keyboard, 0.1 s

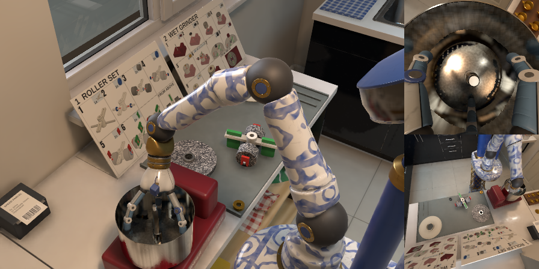R -114 953 704, -7 85 -53, -87 21 45, 141, tips 0 -84 145, 66 39 147, -65 37 147. Base. Camera 1961, 1 67 74, 100 -1 0

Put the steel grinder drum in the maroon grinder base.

> x28 thumb 0 7 2 index -14 -8 1 middle 14 -8 2
